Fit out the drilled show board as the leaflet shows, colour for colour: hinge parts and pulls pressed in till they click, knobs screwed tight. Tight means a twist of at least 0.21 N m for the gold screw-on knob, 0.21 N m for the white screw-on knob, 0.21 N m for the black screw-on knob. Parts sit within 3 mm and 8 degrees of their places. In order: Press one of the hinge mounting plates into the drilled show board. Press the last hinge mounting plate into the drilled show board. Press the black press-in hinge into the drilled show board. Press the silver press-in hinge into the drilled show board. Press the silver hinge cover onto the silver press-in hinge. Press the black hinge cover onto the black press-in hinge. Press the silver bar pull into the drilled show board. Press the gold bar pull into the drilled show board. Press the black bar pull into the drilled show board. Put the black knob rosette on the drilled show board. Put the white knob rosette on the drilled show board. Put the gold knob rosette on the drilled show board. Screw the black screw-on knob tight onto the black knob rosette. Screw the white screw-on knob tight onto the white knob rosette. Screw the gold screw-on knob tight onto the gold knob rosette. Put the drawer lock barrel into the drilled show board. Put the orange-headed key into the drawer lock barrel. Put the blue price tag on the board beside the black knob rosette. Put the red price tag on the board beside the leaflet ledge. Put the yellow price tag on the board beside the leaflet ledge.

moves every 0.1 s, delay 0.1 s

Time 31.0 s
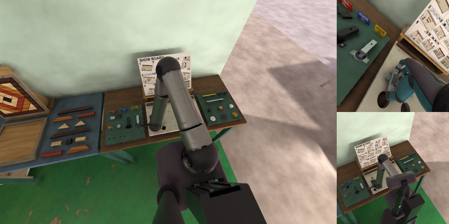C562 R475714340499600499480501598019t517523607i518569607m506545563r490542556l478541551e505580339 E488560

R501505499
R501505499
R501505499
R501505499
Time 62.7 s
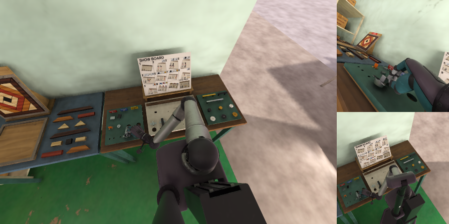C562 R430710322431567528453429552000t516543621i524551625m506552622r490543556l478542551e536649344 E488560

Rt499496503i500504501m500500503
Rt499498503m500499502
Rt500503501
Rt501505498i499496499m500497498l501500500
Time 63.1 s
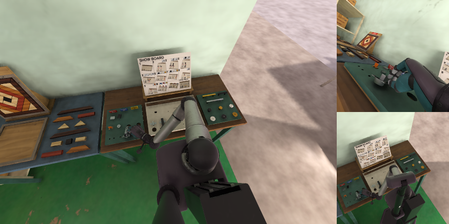C562 R430711322431567528453429552000t515540625i524555625m506551625r490540566l479539560e536649344 E488560

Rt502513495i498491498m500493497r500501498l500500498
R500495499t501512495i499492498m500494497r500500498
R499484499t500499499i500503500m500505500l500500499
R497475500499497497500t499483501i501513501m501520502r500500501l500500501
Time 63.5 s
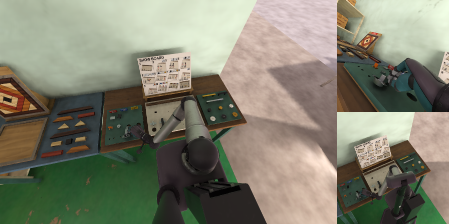C562 R430709322431567528453429552000t516543623i523552625m507551625r490540564l479539558e536649345 E488560

R496476502497490490500t499477501i501521500m500520501r500500502
R495482503494482483500t499478501i500517500m500518500
R494488503492476477500t500488500i500512499m499510499
R494491502491473474500
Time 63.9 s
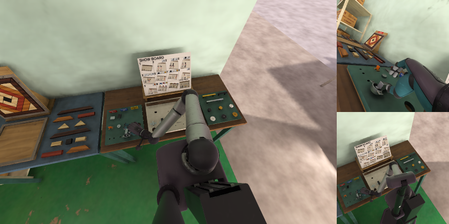C562 R428704322439578514435440547037t515520624i524572625m507572625r490540566l478539559e536632350 E488560

R493492501490472472500
R493494501490471472500
R492494502490471472500
R491495502489471472500
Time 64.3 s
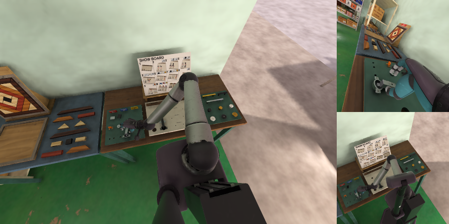C562 R426703322465593490409468526041t515519624i524575625m506575625r490540566l478539559e528604351 E488560

R491496502490472472500
R492497501490473472500
R493498501491474474500
R494499500492478478500
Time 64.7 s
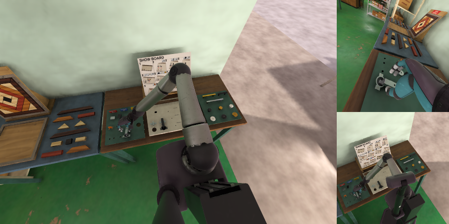C562 R424703322500597474400499498041t515519624i524575625m506575625r490540566l478539559e515592347 E488560

R495504500495486485500
R496506499497492492500
hold
R500503499
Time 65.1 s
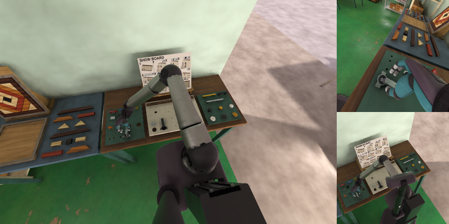C562 R423705322516594470402512486041t515519624i524575625m506575625r490540566l478539559e507594345 E488560

hold
hold
hold
R502508501499502504500
R503515501498503506500
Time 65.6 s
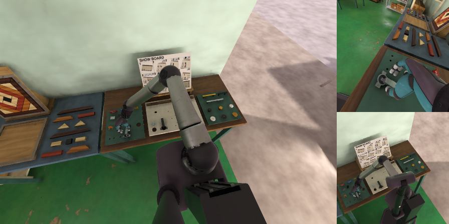C562 R423705322516594470402512485041t515519624i524575625m506575625r490540566l478539559e507595345 E488560

R504518500498502506500
R503516499
R502510498
R501505498
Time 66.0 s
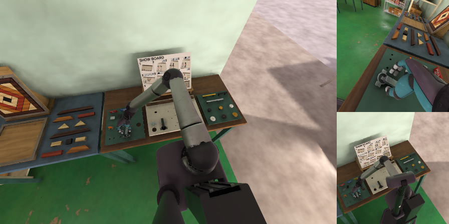C562 R423711322510594468401506487041t515519624i524575625m506575625r490540566l478539559e511602347 E488560

hold
hold
hold
Rt500512500i500489500m500488500
hold
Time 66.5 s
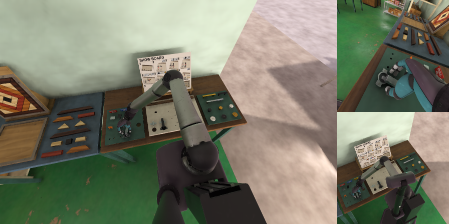C562 R424712322510594468401506487041t515519624i524575625m506575625r490540566l478539559e511602347 E488560

Rt500512500i500489500m500488500
Rt500503499i499499500m500498499
Rt501513496i499494498m500494497r500500498l501500499
Rt503525490i498489496m499489494r500500497l501500497
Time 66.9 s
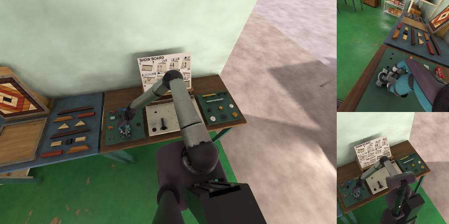C562 R424712322510594468401506487018t515531624i523564625m506563625r490540566l478539559e511602347 E488560

Rt504531486i498484494m499484493
Rt503529487r500500497
Rr500500497l501501498
Ri498484495l501501498
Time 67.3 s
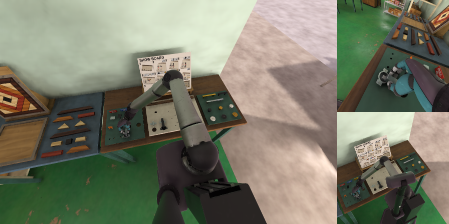C562 R424712322510594468401506487013t516534623i523563624m506562624r490540562l479539556e511602347 E488560

Rt503527488i498485495r500500497l500501498
Rt502525489i498486495m500487494l500500498
Rt502523490i498487495r500501497l500500498
Rt502522491i499488496m500489495l500501498
Rt502521492i499489496r500501498l500501498
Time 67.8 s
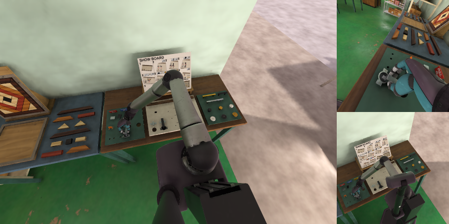C562 R424712322510594468401506487013t515534623i523562625m506562624r490540558l479540553e511602347 E488560

Rt501520493m499490496r500501498
R501497499t501519493i498490497l500501499
R501493499r500501499
R501488499i499491497r499502499
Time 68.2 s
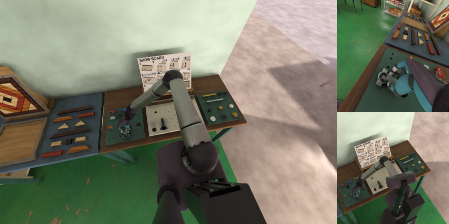C562 R424711322510594468401506487014t515533623i523562625m506562624r490541556l478541551e511602347 E488560

R501485500t502519493
R501484499i499490497
R501486499
R501490499
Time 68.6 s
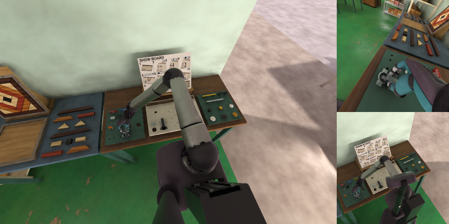C562 R424707322510594468401506487014t515533623i523562625m506562624r490543556l478542551e511598347 E488560

hold
hold
hold
hold
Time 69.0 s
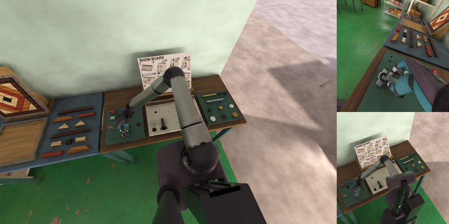C562 R424706322510594468401506487014t515533623i523562625m506562624r490543556l478542551e512597347 E488560

R507489500
R515481502
R530480505503499502500
R546485508505498503500
R558492510507497504500
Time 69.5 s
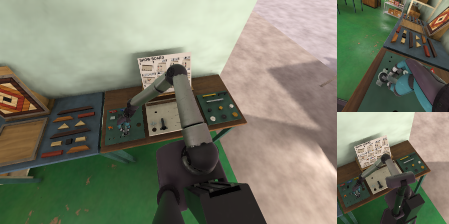C562 R429701323509595470401505487014t515533623i523562625m506562624r490543556l478542551e519592348 E488560

R564496511508496504500
R566498511508496504500
R567498511508496504500
R567498511508496504500
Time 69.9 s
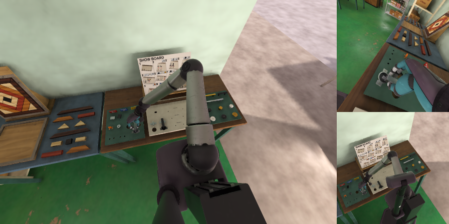C562 R448700327505597478401502483014t515533623i523562625m506562624r490543556l478542551e538588348 E488560

R566499511508496504500
R560503510507497504500
R551507508506497503500
R536511505504498502500
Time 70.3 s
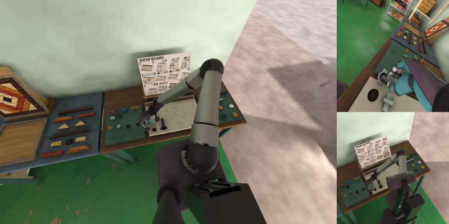C562 R468700332501599487402499480014t515533623i523562625m506562624r490543556l478542551e559588345 E488560

R522513503
R510511501
hold
hold
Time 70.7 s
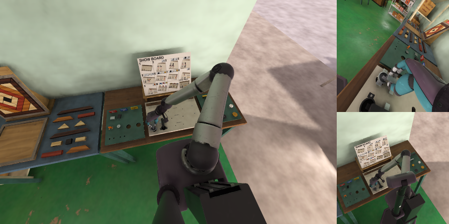C562 R475704333500599490402498478014t515533623i523562625m506562624r490543556l478542551e564592345 E488560

hold
hold
R501502500498500501500
R501504501497499502500
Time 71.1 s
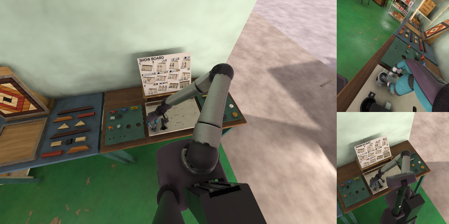C562 R475705333500599489403498478014t515533623i523562625m506562624r490543556l478542551e564592345 E488560

R501505501
R501504500
R500504499
R500504499
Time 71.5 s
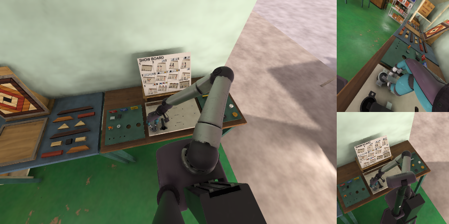C562 R475707333499599487403496477014t515533623i523562625m506562624r490543556l478542551e566596345 E488560

R500504499
R501504499501500500500
R501504498504500501500
R501504496506500501500
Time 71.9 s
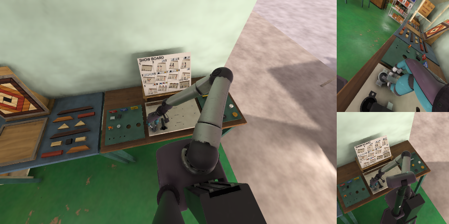C562 R475708333498599488403496477014t515533623i523562625m506562624r490543556l478542551e565597345 E488560

R501504496506500501500
R501504497505500501500
R501505498
R501505499
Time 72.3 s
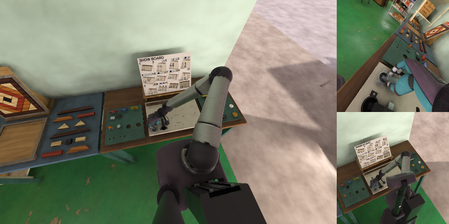C562 R475710333497600494403496477014t515534623i523562625m506562624r490543556l478542551e564596346 E488560

R501506499t501518493m500491496
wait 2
Rt502521492i498489496m500490496
Rt502523491i498488495m499489496
Rt502524491i498487495
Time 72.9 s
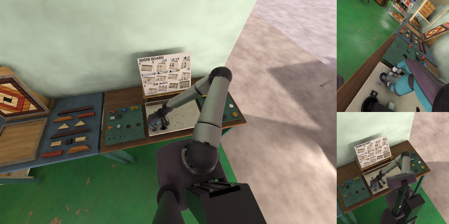C562 R475710333497600494403496477013t515534623i523562624m506562624r490543556l478542551e564597346 E488560

hold
Rt502525490m500488495
hold
R501501499
R501498499t502524490
R500497499
R500496500499500500500
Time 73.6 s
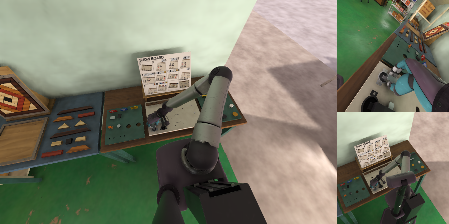C562 R475710333497600494403496477013t515534623i523562624m507562624r490543556l478542551e564596346 E488560

Rt502523491m499489495
Rt502522492i499488496
Rm499490496
Rt502521492i499489496
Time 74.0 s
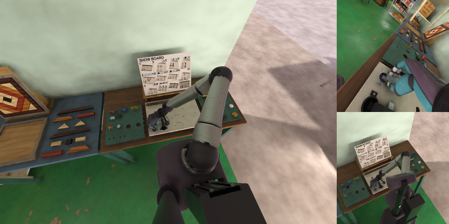C562 R475709333497600493403496477014t515533623i523562625m507562625r490543556l478542551e565596345 E488560

Rt502520492
Rt501519493i499490496m499491496
R501498499t501514495i499492497m499493497
R501499499501500500500t500505499i500497499m500498499
Rt500499500i500501500m500501500
R501498499t500497500i500503500m500503500
R500495499t500495500i500505500m500505500
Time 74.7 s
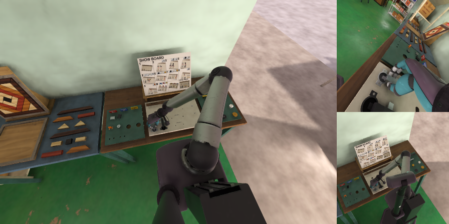C562 R475709333497600494403496477018t515531624i524564625m507564625r490543556l478542551e564596346 E488560

R498485499t500490500i500510500m500509500r500498504l501498502
R493477500500502500500i500507500m500507500r500499504l500499503
R481477503500510500500t500495500r500498507l501498506
R466484507500520499500r500500504l500499504
